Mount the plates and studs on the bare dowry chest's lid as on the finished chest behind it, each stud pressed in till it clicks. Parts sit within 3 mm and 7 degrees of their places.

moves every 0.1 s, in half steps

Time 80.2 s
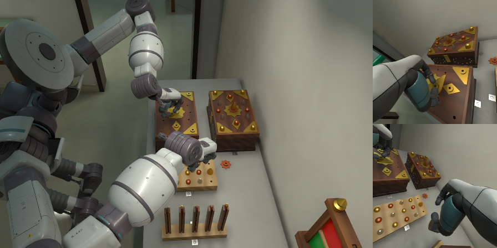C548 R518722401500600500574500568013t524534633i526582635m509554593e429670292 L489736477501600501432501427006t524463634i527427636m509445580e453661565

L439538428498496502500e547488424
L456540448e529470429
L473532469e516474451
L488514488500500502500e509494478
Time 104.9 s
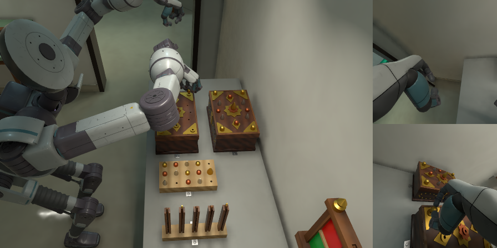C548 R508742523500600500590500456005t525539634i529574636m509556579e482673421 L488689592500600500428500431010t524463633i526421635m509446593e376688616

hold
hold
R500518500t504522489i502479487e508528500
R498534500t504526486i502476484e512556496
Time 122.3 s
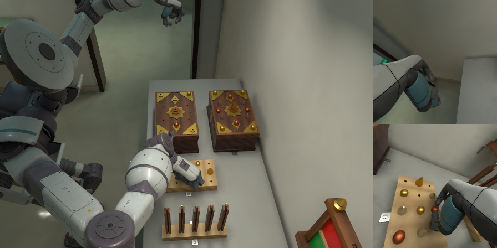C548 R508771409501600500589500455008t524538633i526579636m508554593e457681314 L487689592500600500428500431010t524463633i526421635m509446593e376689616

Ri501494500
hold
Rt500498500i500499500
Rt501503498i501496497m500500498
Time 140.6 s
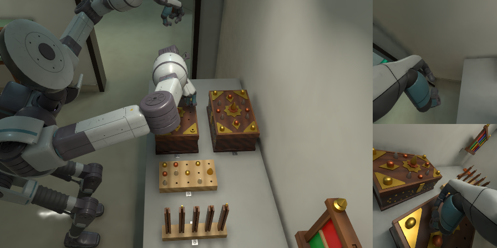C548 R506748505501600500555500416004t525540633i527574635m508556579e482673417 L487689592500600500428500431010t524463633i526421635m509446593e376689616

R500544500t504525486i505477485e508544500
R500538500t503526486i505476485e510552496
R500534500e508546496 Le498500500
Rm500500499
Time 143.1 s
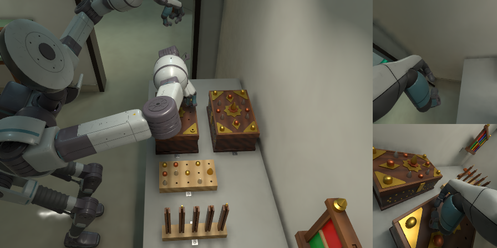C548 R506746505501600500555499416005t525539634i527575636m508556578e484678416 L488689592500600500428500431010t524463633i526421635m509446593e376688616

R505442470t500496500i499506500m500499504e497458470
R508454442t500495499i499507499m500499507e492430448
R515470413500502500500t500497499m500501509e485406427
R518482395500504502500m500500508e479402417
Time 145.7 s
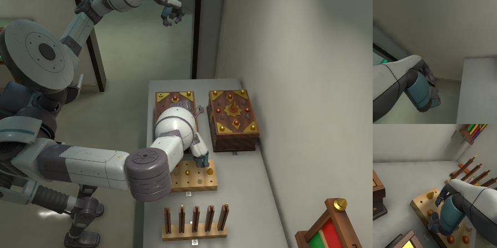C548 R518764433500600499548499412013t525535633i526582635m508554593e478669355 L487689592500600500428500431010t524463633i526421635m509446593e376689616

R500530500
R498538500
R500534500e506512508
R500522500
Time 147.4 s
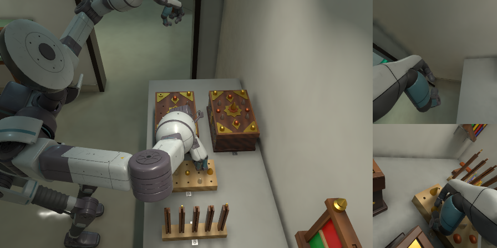C548 R518771433500600500548499412005t524539633i527575635m509554588e479672356 L487689592500600500428500431010t524463633i526421635m509446593e376689616

Rt502514494m500500496
Rm500500496
R500498500
R500476500m500500496
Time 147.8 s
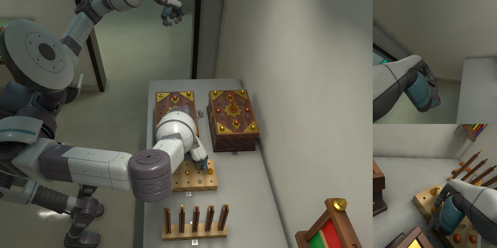C548 R518771433500600499548499412005t524539633i527574635m509554583e479672356 L488689592500600500428500431010t524463633i526421635m509446593e376689616

R498450502
R488426510m500501497
R473418517
R455418530e488450510
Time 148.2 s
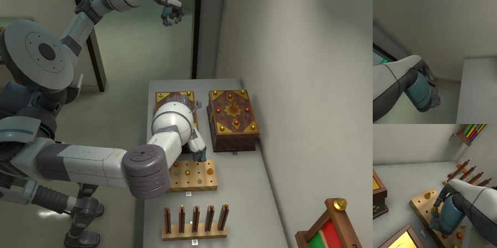C548 R514756435501600500548499412005t524539633i527574635m509555580e477665355 L487689592500600500428500431010t524463633i526421635m509446593e376689616

R438424542m500501499e491452524
R426432551e495456534
R420440555e496458542
R416448557e498462546
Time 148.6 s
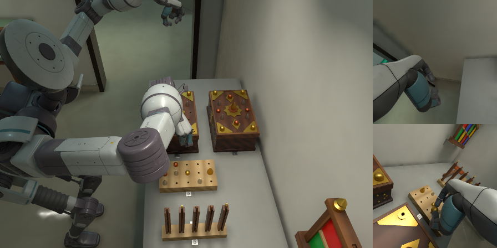C548 R499742445501600500548499412005t524539633i527574635m509556579e476656361 L488689592500600500428500431010t524463633i526421635m509446593e376689616

R412454557e498464550
R410464559502500502500e500472556
R412474559e502478562
R428494549e504488560
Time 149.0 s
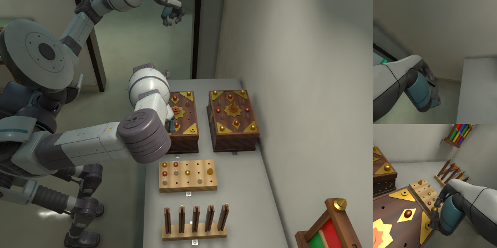C548 R480735457501600500548499412005t524539633i527574635m509556579e475649372 L487689592500600500428500431010t524463633i526421635m509446593e376688616

R449512536
R473516519
R490508506
hold
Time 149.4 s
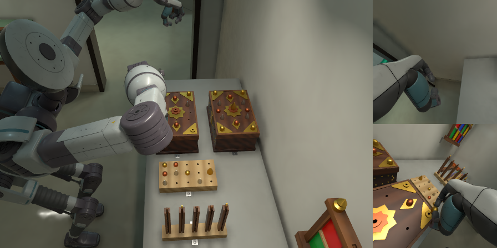C548 R475738460501600500548500412005t524539633i527574635m509556579e476649379 L488689592500600500428500431010t524463633i526421635m509446593e376689616

hold
hold
hold
hold
hold
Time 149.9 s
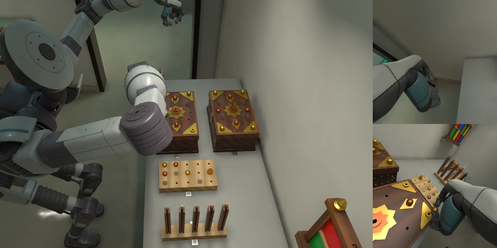C548 R475738460500600500548500412005t524539633i527574635m509556579e476649379 L488689592500600500428500431010t524463633i526421635m509446593e376689616

R502510502
R502518502
R502524502
R502522500
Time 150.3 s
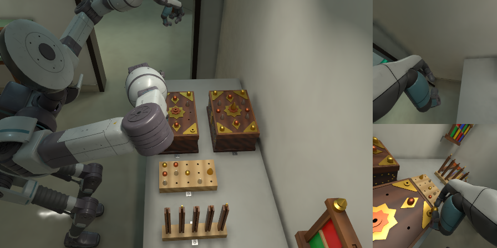C548 R476741460500600500548500412005t524539633i527574635m509556579e477651379 L487689592500600500428500431010t524463633i526421635m509446593e376689616

R500514500
hold
hold
hold
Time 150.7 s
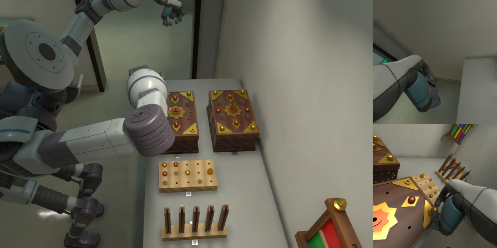C548 R476742460500600500548500412005t524539633i527574635m509556579e478653380 L487689592500600500428500431010t524463633i526421635m509446593e376689616

R500518500t504521490i504481490
R500534500t505525487i505478487
R500544500t505527486i505476485
R500538502
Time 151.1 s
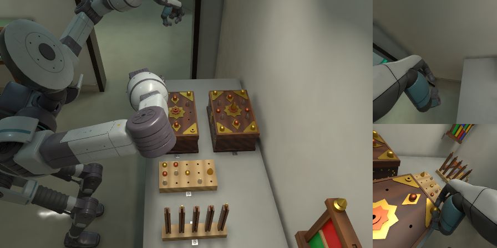C548 R476747460500600500548500412005t524539633i527575635m509556579e479655381 L487689592500600500428500431010t524463633i526421635m509446593e376689616

R500532502t504526486i506475485
R502532502i505474485
hold
hold
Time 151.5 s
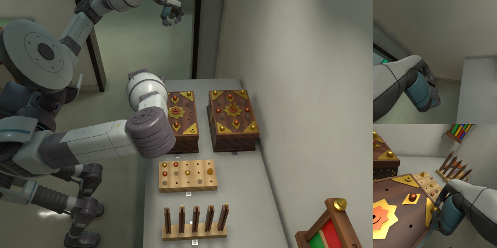C548 R476747460501600500548500412006t524539632i527575634m509556579e479656381 L487689592500600500428500431010t524463633i526421635m509446593e376689616

R502520502e502504508
R502508502
R502502502
R502496502
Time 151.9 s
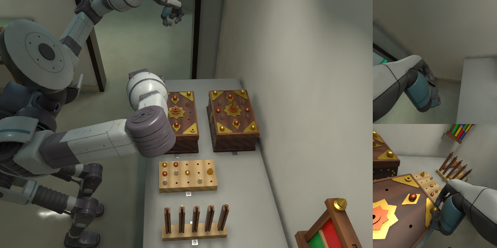C548 R476747460501600500548500412005t524539633i527574635m509556579e479655381 L487689592500600500428500431010t524463633i526421635m509446593e376689616

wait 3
Rt503521489i504480488
Rt501507497i501493497
Rt500499500i501500500
Ri500501500
R500500502t500498500
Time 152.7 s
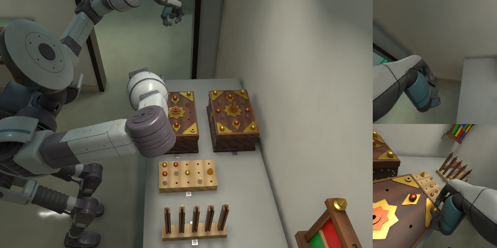C548 R476746460500600500548500412006t523539634i527575636m509556579e479655381 L487689592500600500428500431010t524463633i526421635m509446593e376689616

Ri499501500
Rt500496500i499503500
Rt500494500i499508499m500499504
Rt500496500i499509499m500499508
Rt501498499i500505499m500498509
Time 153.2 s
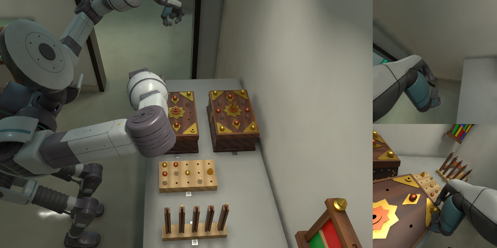C548 R476746460500600500548500412015t523533634i526582636m509555583e479655381 L487689592500600500428500431010t524463633i526421635m509446593e376689616

Ri500501500m500500508
Ri500499500m500500506
R500496500t500501500i500499500
R500472496i500499500m500500502
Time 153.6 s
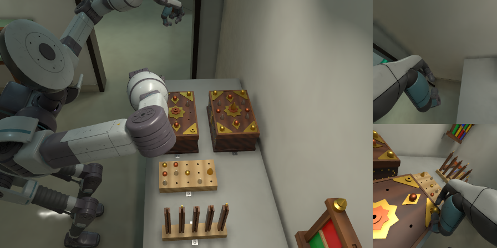C548 R476746460500600500548500412015t524533633i526583635m509554592e479655381 L488689592500600500428500431010t524463633i526421635m509446593e376689616

R503452486500498500500
R508464450500494500500
R515496411500490500500t500501500i500499500m500500501e480494403
R518530393500488500500i500498499m500501500e480510389
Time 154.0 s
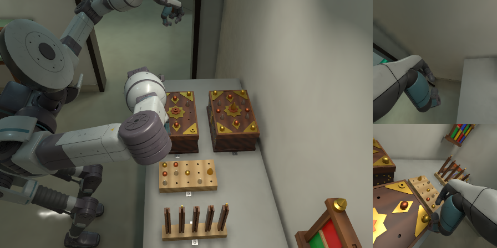C548 R477740454500600500550500414014t524534633i526583635m509554592e476651369 L487689592500600500428500431010t524463633i526421635m509446593e376689616

R516552397500486500500t501504498i501495498m500500498
R513576414498486500500t500500499i500499500m500501500
R510588434498488500500t500500501i500501501m500500501
R505586460500490500500e505548470
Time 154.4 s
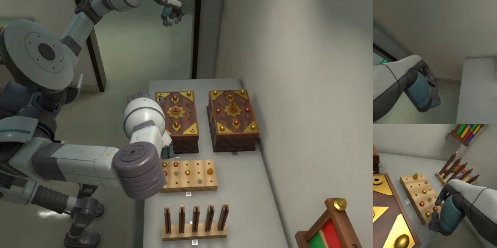C548 R480754433500600500559500419011t524536632i526580635m509555592e474660350 L487689592500600500428500431010t524463633i526421635m509446593e376689616

R501570480500492500500t500499501
R500540494
hold
R500500502500500498500
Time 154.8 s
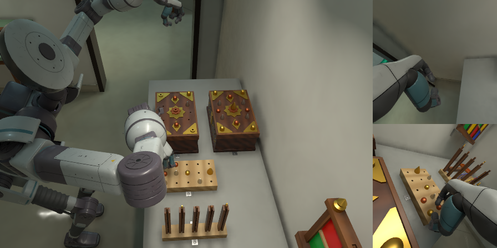C548 R481764430500600500562500422013t524535633i526581635m509555593e475665349 L488689592500600500428500431010t524463633i526421635m509446593e376688616

hold
hold
hold
hold
R500516498
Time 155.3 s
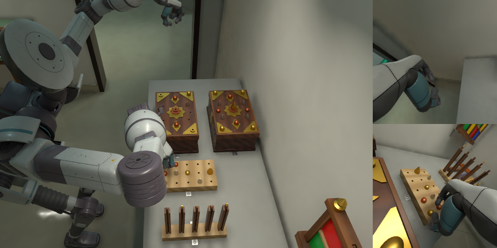C548 R481764430500600500562500422013t524535633i526581635m509555593e475665349 L488689592500600500428500431010t524463633i526421635m509446593e376688616

R500532498
R500540498
R500532500
R498520500
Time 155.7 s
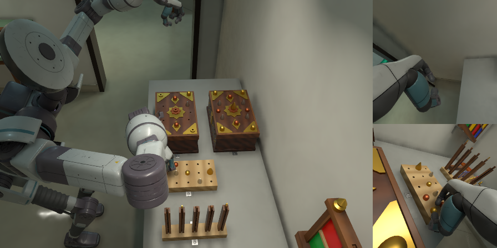C548 R481770430500600500562500422013t524535633i526581635m509555593e477670350 L488689592500600500428500431010t524463633i526421635m509446593e376688616

hold
R500500500
Rt500502500i500498500
Rt500505500i501495500
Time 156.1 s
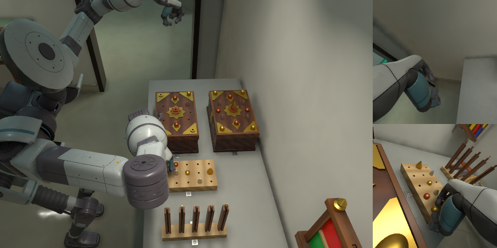C548 R481772430500600500562500422012t524535633i526581635m509555593e477670350 L487689592500600500428500431010t524463633i526421635m509446593e376688616

hold
Ri501495500
Ri500495500
Rt500499499i500498499
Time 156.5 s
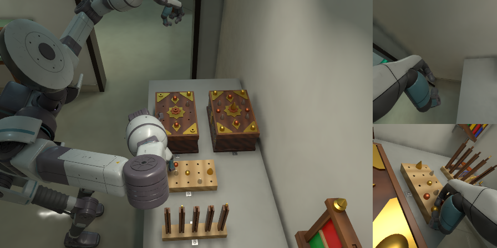C548 R481772430500600500562500422006t524539634i527576636m509555593e477670350 L487689592500600500428500431010t524463633i526421635m509446593e376688616

Rt501505496i501494496m500500497
Rt501511494i502490494m500499496
Rt501512495i502490495
Rt501514495i502488495m500500496
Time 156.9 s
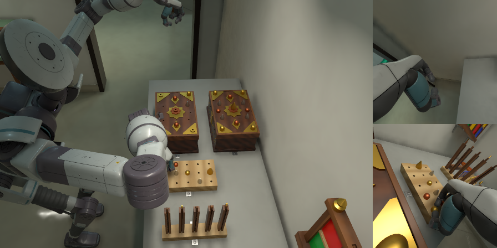C548 R481772430500600500562500422005t524539633i527574634m509554589e477670350 L488689592500600500428500431010t524463633i526421635m509446593e376688616

Ri502487495m500500496
Ri502487494m500500496
Rm500500496
R500498500
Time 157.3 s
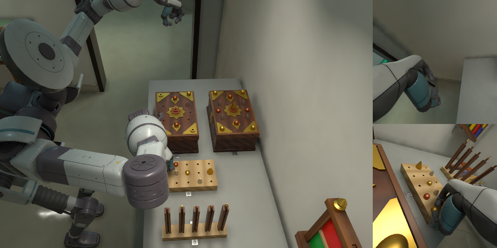C548 R481771430501600500562500422004t524539633i527574635m509554585e477670350 L487689592500600500428500431010t524463633i526421635m509446593e376688616

R500480500m500500496
R502456502e488468494
R510436510t502514493m500501497e486456497
R519428521e486452505
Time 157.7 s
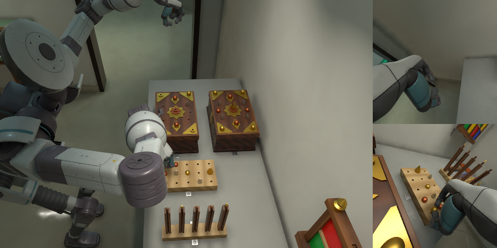C548 R481764431501600500562500422004t524539633i527574635m509554581e475665349 L488689592500600500428500431010t524463633i526421635m509446593e376688616

R537426537
R548432550
R558434558
R560440560
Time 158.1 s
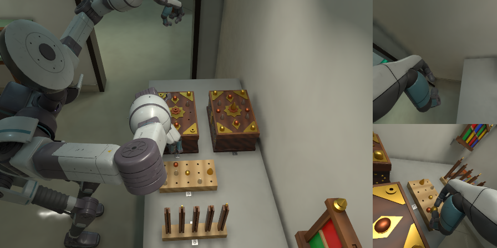C548 R490749440500600500562500421005t524539633i527574635m509555580e474657355 L488689592500600500428500431010t524463633i526421635m509446593e376689616

R562446562
R564450564
R566456566e508480562
R564464566
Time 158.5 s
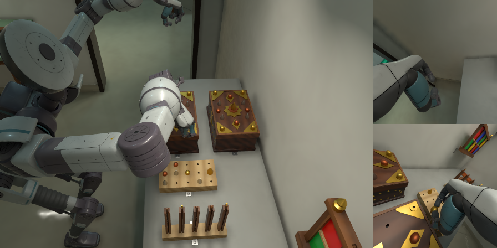C548 R503739454499600500562500421005t524539633i527574635m509555580e476654366 L488689592500600500428500431010t524463633i526421635m509446593e376689616

R552486554
R537508537
R519512519
hold
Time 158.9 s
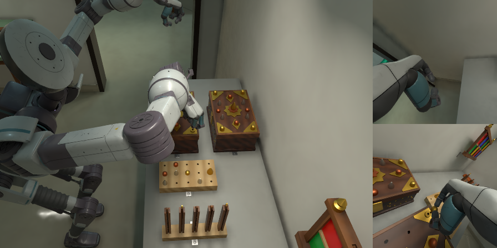C548 R512738462500600500562500422005t524539633i527574635m509555580e478654375 L488690592500600500428500431010t524463633i526421635m509446593e376688616

hold
R498500498
hold
hold
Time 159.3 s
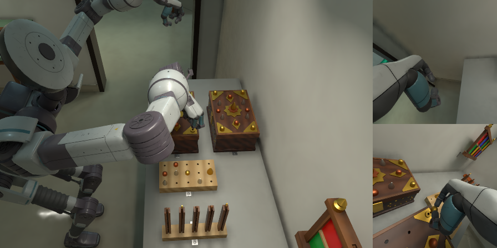C548 R511738462500600500562500422005t524539633i527574635m509555580e478654375 L487689592500600500428500431010t524463633i526421635m509446593e376688616

hold
R500510500
R500518500
R500524502
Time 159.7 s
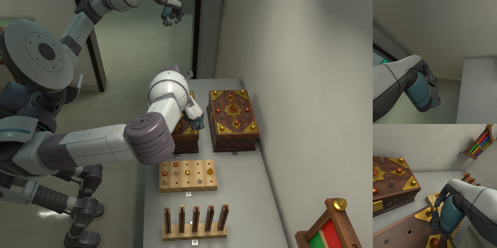C548 R511740462500600500562500422005t524539633i527574635m509555580e478655375 L487689592500600500428500431010t524463633i526421635m509446593e376688616

R500520502
R500512500
hold
hold
hold
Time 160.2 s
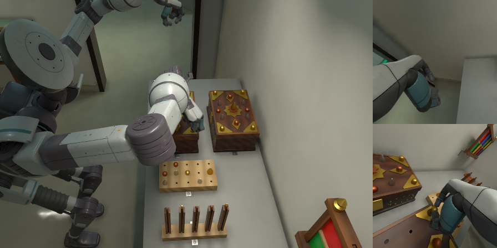C548 R511742462500600500562500422005t524539633i527574635m509555580e479657375 L488689592500600500428500431010t524463633i526421635m509446593e376688616

R498518500t501517492i503484492m500501499
R498534500t503524487i505478487
R500544500t503525486i505477485
R500538500t503526485i505475484
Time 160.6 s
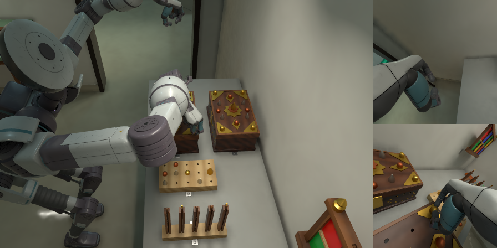C548 R511747462500600500562500422005t524539633i527574635m509556579e480659376 L487689592500600500428500431010t524463633i526421635m509446593e376688616

R500534500t503526486
hold
hold
hold
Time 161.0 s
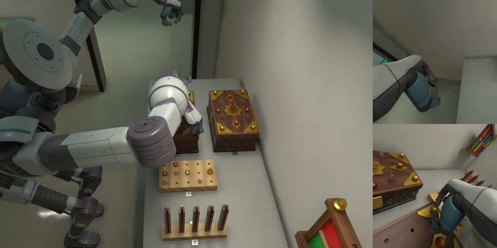C548 R511747462502600501562500421006t525539633i528575635m509556579e480660376 L487689592500600500428500431010t524463633i526421635m509446593e376688616

R502520500
R502510500
R502502500
R500498500
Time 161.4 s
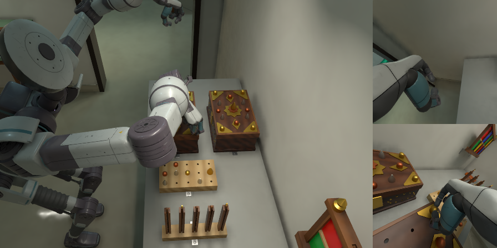C548 R511747462501600501562500421005t524539633i528574635m509556579e480660375 L487689592500600500428500431010t524463633i526421635m509446593e376689616

R500496500
Re498492506
hold
hold
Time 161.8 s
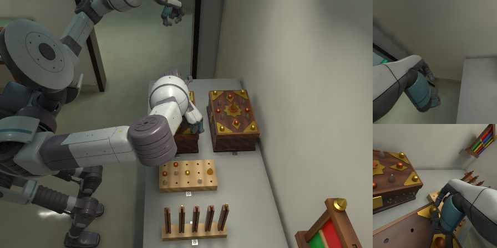C548 R511746462500600500562500421005t524540634i528574636m509556579e480659376 L488689592500600500428500431010t524463633i526421635m509446593e376688616

hold
Rt502514493i502486493
R500500500t501500500i500499500
Rt500499500i500501500
Rt500499500
Rt500499500i500502500
Rt500498500i500502500
Rt500495500i499506500m500500501
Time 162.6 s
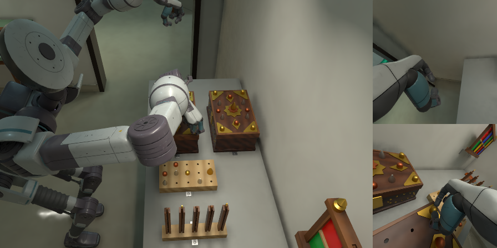C548 R511746462500600500562500422008t524538634i528576636m509556579e480659376 L487689592500600500428500431010t524463633i526421635m509446593e376688616

Rt500494499i499507499m500499506
Rt500497499i499505499m500500507
Ri499502499m500500507
Rm500500507
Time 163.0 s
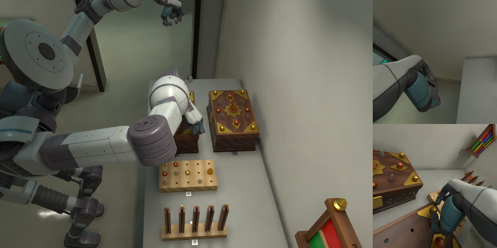C548 R511746462500600500562500422015t524534633i526582635m509556587e480659376 L487689592500600500428500431010t524463633i526421635m509446593e376688616

Rm500499506
R500486500m500499505
R500462498
R497462476
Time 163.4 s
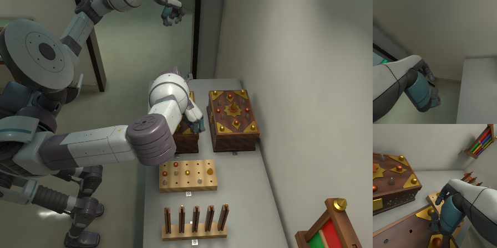C548 R511742462500600500562500422014t524534633i526582635m509554592e479657375 L488689592500600500428500431010t524463633i526421635m509446593e376688616

R492488440500504500500
R489518410t500501500i500499500
R490536400500506500500t500503499i500497499m500500499e483512413
R490544402t500501500i500499500m500500501e481514419
